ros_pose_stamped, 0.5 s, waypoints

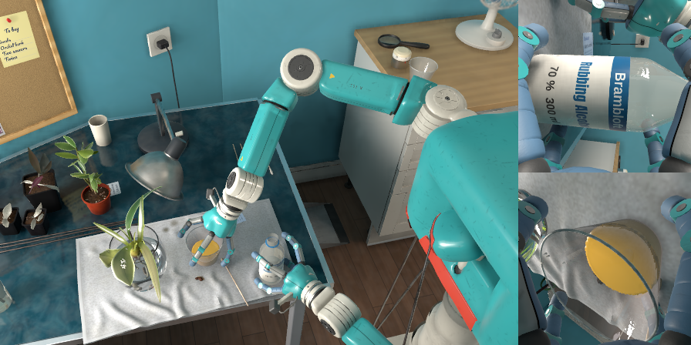R 594 -277 45, 53 11 -84, -72 59 -38, 113, tips 0 -63 123, 63 0 124, 0 63 123, -64 0 123. L 442 -185 78, 45 -88 -15, 66 21 72, 113, tips 0 63 123, 63 0 123, 0 -63 124, -63 0 123. Camera 634 452 1052, -17 -68 -72, -97 23 1
right_pose: {position: {x: 0.5945, y: -0.2769, z: 0.0447}, orientation: {x: -0.448, y: 0.849, z: -0.080, w: 0.270}}
right_gripper: {position: 0.1132}
right_thumb: {thumb_x: 0.0000, thumb_y: -0.0634, thumb_z: 0.1232}
right_index: {index_x: 0.0634, index_y: 0.0000, index_z: 0.1236}
right_middle: {middle_x: 0.0000, middle_y: 0.0632, middle_z: 0.1231}
right_ring: {ring_x: -0.0638, ring_y: 0.0000, ring_z: 0.1233}
left_pose: {position: {x: 0.4416, y: -0.1846, z: 0.0781}, orientation: {x: 0.622, y: 0.434, z: -0.092, w: 0.645}}
left_gripper: {position: 0.1134}
left_thumb: {thumb_x: 0.0000, thumb_y: 0.0634, thumb_z: 0.1233}
left_index: {index_x: 0.0631, index_y: 0.0000, index_z: 0.1235}
left_middle: {middle_x: 0.0000, middle_y: -0.0633, middle_z: 0.1235}
left_ring: {ring_x: -0.0633, ring_y: 0.0000, ring_z: 0.1232}

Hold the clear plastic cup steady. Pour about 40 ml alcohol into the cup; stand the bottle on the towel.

right_pose: {position: {x: 0.5771, y: -0.2806, z: 0.0721}, orientation: {x: -0.448, y: 0.849, z: -0.080, w: 0.270}}
right_gripper: {position: 0.1261}
right_thumb: {thumb_x: 0.0000, thumb_y: -0.0724, thumb_z: 0.1232}
right_index: {index_x: 0.0723, index_y: 0.0000, index_z: 0.1236}
right_middle: {middle_x: 0.0000, middle_y: 0.0729, middle_z: 0.1231}
right_ring: {ring_x: -0.0727, ring_y: 0.0000, ring_z: 0.1233}
left_pose: {position: {x: 0.4277, y: -0.1571, z: 0.0882}, orientation: {x: 0.622, y: 0.434, z: -0.092, w: 0.645}}
left_gripper: {position: 0.1261}
left_thumb: {thumb_x: 0.0000, thumb_y: 0.0724, thumb_z: 0.1233}
left_index: {index_x: 0.0730, index_y: 0.0000, index_z: 0.1235}
left_middle: {middle_x: 0.0000, middle_y: -0.0722, middle_z: 0.1235}
left_ring: {ring_x: -0.0725, ring_y: 0.0000, ring_z: 0.1232}
